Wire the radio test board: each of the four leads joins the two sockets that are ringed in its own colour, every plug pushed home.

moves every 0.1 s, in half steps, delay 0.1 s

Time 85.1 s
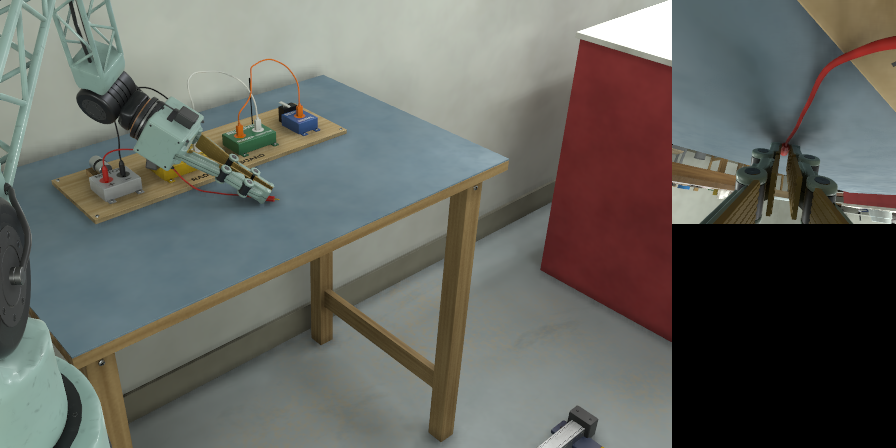C532 R462691585584552484518500598009e397547537

R499500502
hold
hold
R498482501503502505500
R493462502507504512500
R489442503509508519500
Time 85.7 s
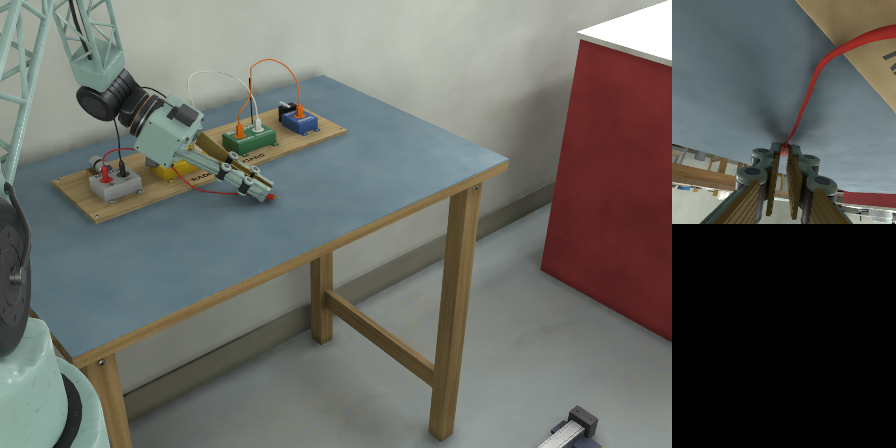C532 R461689586583553484519500598009e397546537

R484432506512510524500
R478420510513512529500
R471408513515512534500
R466406517517512536500
R461408520517512536500
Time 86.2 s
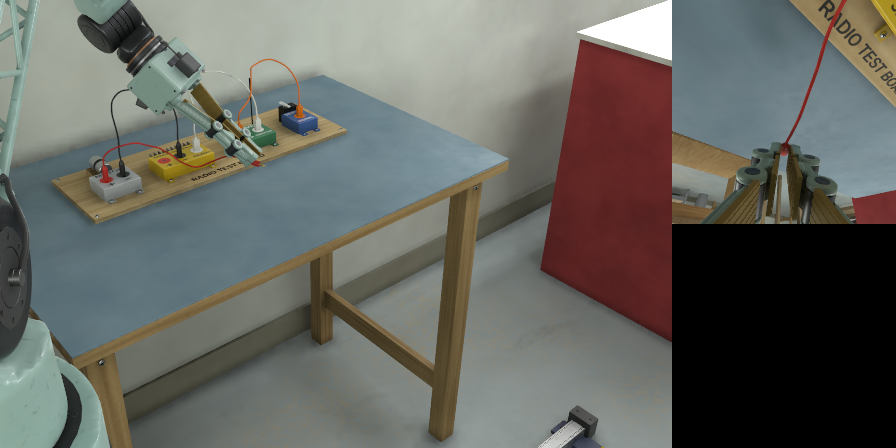C532 R455667588566574487528492596009e404515523

R456414523517510536500
R454418524519510537500
R451424525519510537500
R451430527519510537500
R448438529519510537500
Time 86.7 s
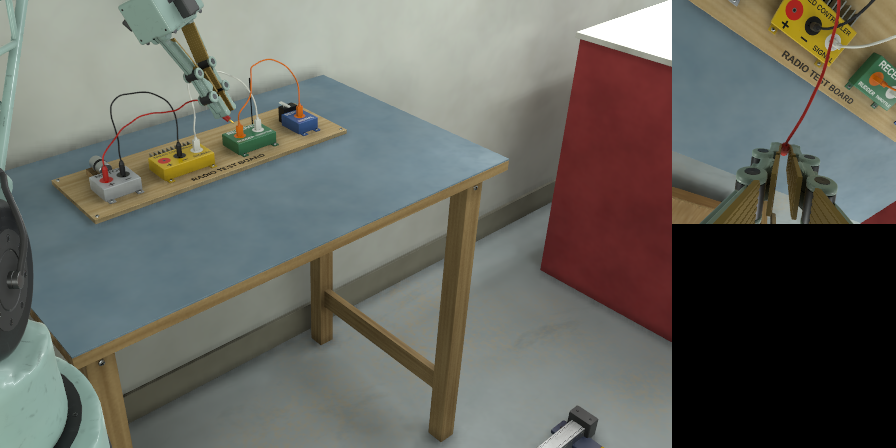C532 R444648594543590495538487592009e409497510

R448446529521510537500
R446454528521508537500
R446462528521508537500
R449474527521510537500
R451484525520510539500
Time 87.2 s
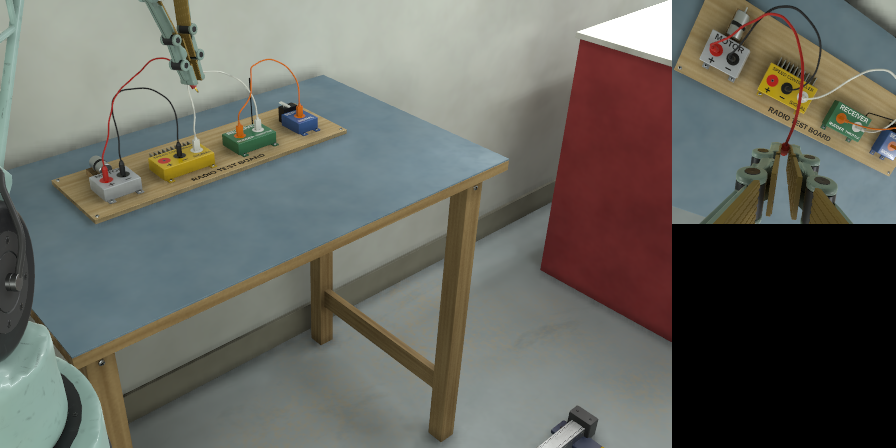C532 R430636601515598509550485585009e415484499

R452498524520510539500
R452508522519510537500
R459526519519512537500
R465542515517512534500
R474554509516512532500
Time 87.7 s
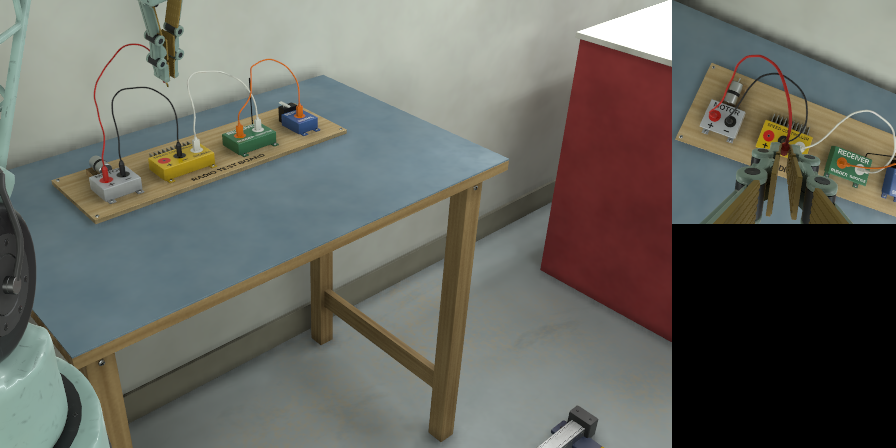C532 R418638606488596524562489578009e421481495

R482562505513512527500
R487568502512512522500
R492576498509510519500
R498584493508510517500
R502584492506510514500
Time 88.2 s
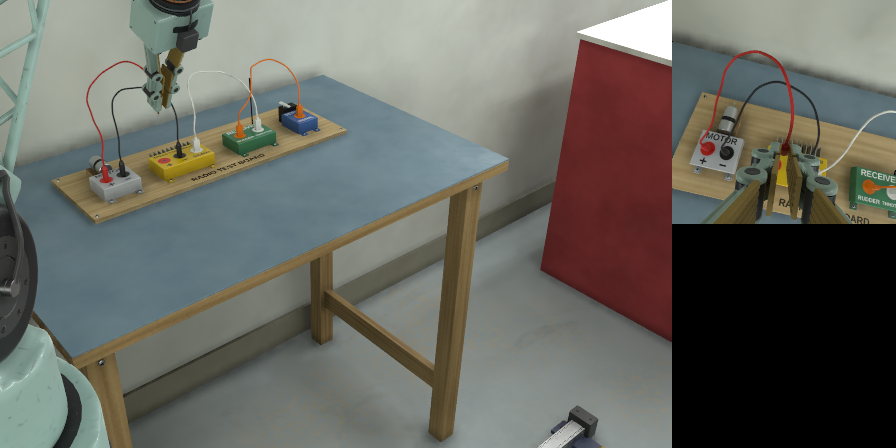C532 R414654607472589535571495570009e427487501

R505580491505510512500
R507566490502508509500
R507552491500506506500
R504534495
hold
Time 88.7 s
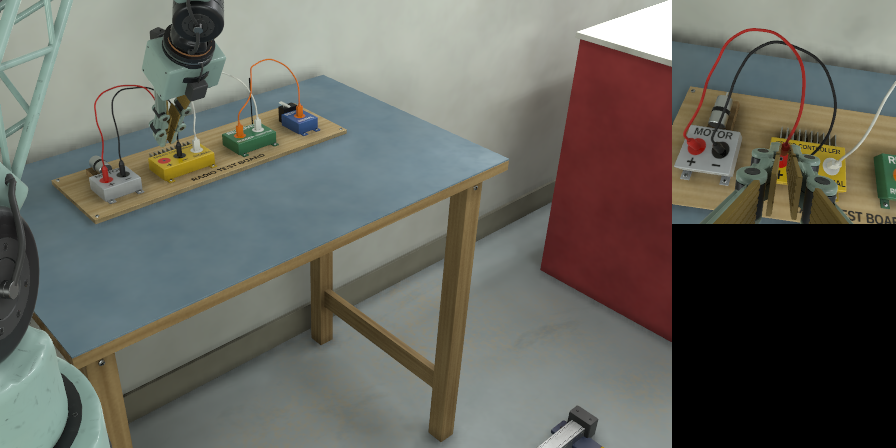C532 R415671605467586539576500565009e433498509

R499502498500500500500
hold
R500502500
hold
hold
R500514500
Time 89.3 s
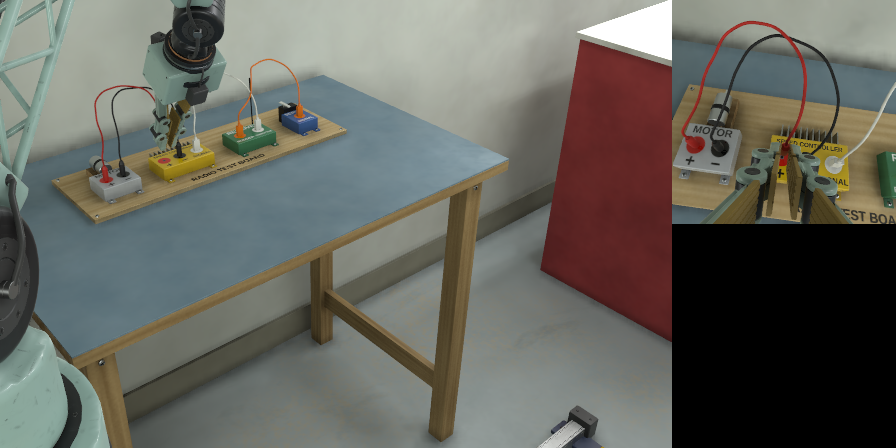C532 R415672605467586539576500565009e433499510

R500526500
R499528502
R500518500
R501512498
R500516500
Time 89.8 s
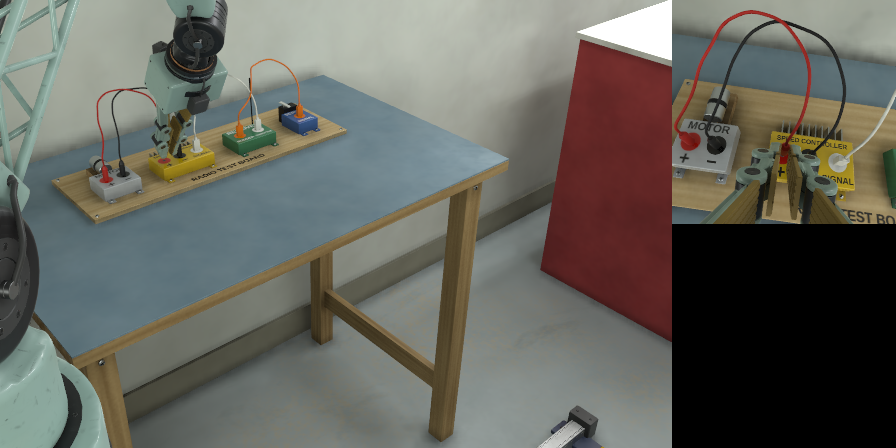C532 R415677605467586539576500565009e434503513

R500520500
R500524500
R500530500
R500532500
R500530500
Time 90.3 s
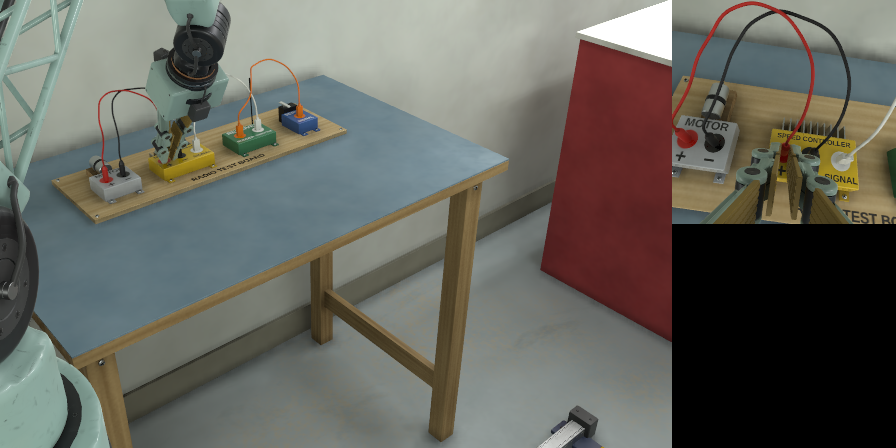C532 R415680605466585540576500565009e434505515

hold
R500524500
hold
R500522500
R500512500
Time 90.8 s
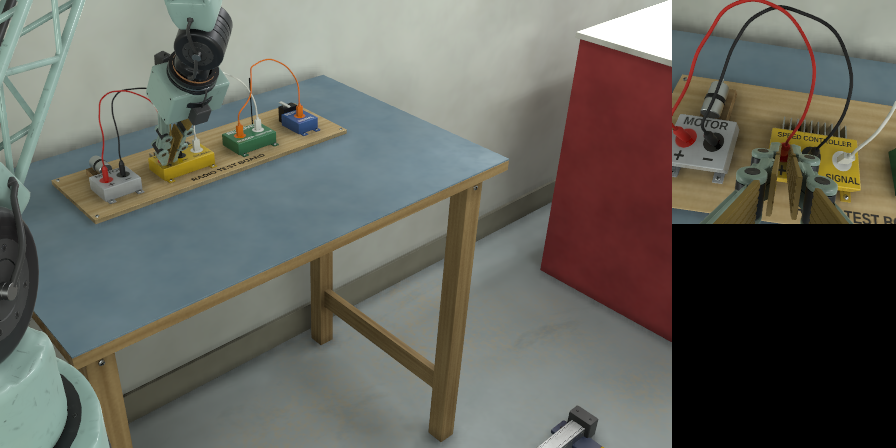C532 R415681605466584541576499565009e435506515

R500502500497500497510
R500500500
hold
hold
hold
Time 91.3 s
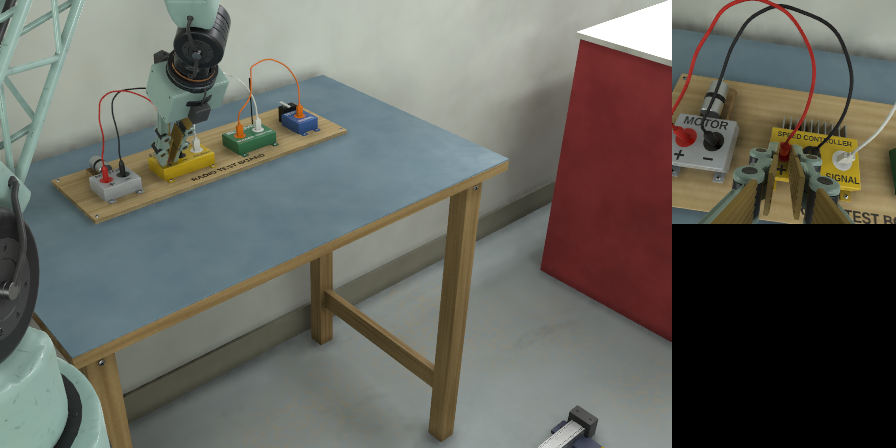C532 R415681605466585540576500565019e434505515

hold
hold
hold
R503480497
R509458490
R516436482
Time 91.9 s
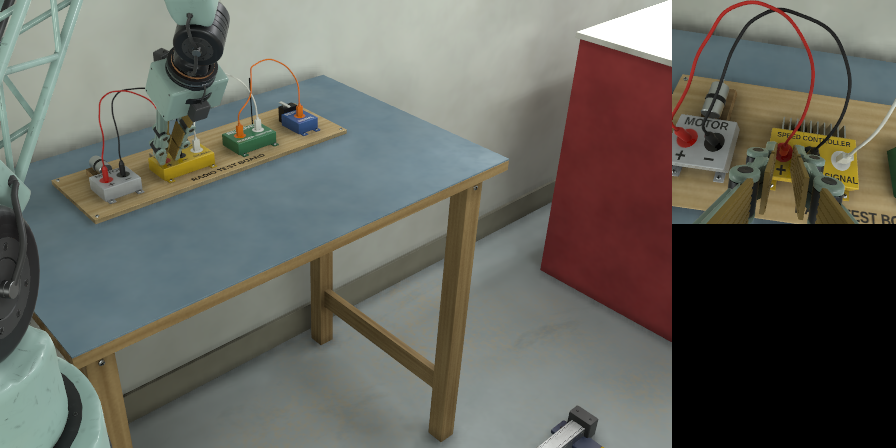C532 R415678604467585540576499565019e434504514

R519430476
R525418472
R532408461500500500531
R536408454
R539416453
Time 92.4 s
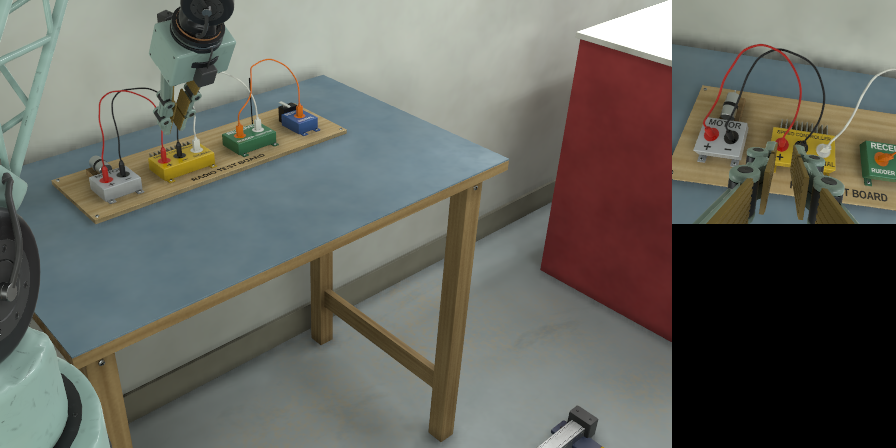C532 R422658597467585541577498564020e436489501

R538430455
R535444458
R529458463496500501500
R523470471
R513484483
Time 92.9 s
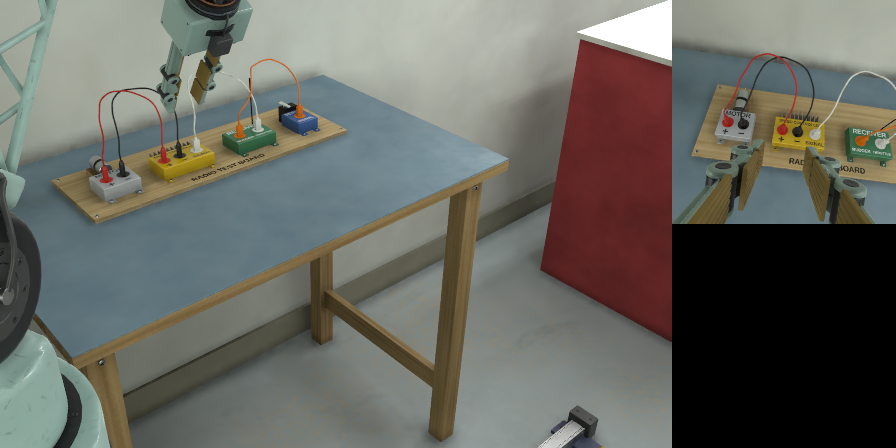C532 R431642586467585541577499564050e440475485

hold
hold
hold
hold
hold
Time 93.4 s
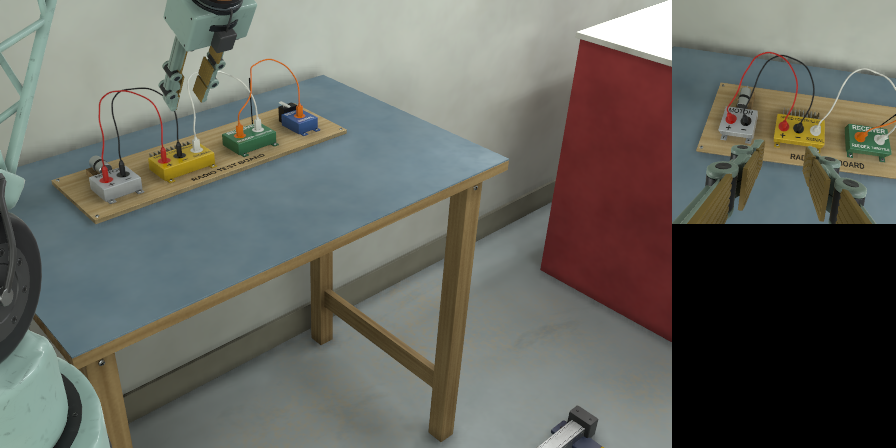C532 R432640585467586540577500564050e440474483

hold
hold
hold
hold
hold
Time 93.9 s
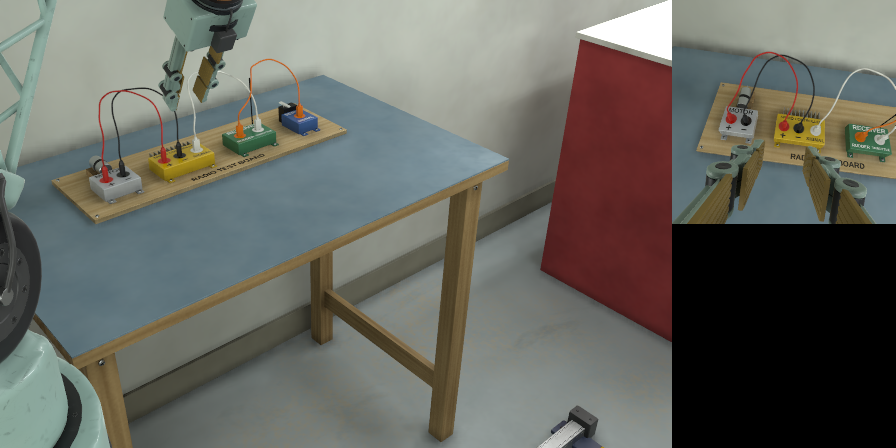C532 R432640585467586540577500564050e440474483

hold
hold
hold
hold
hold
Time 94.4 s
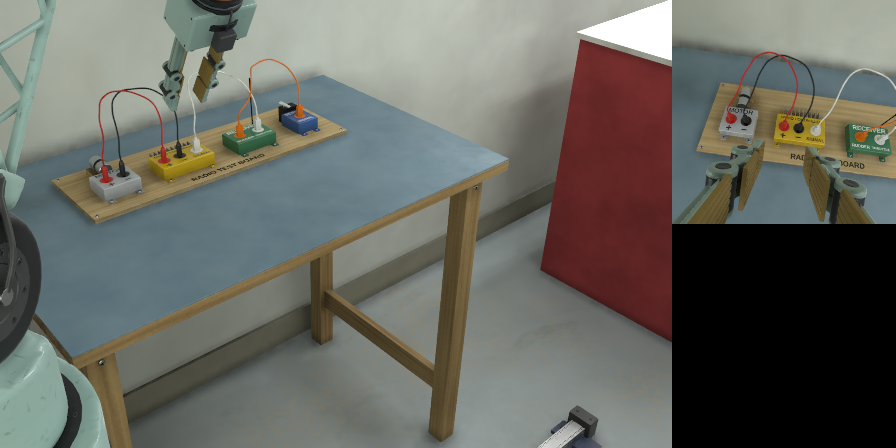C532 R432640585467586540577500564050e440474483

done
